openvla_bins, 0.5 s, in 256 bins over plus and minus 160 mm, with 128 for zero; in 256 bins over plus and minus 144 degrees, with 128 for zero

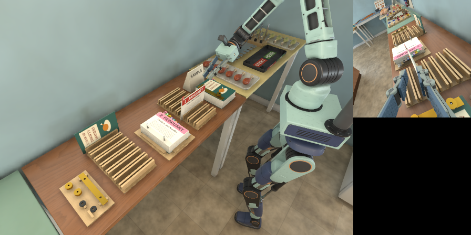R 162 -216 1031, -63 77 -9, -63 -44 64, 24. Base. Camera 744, 2 -72 -69

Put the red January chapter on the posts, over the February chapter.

133 134 151 137 123 124 44 128 128 128
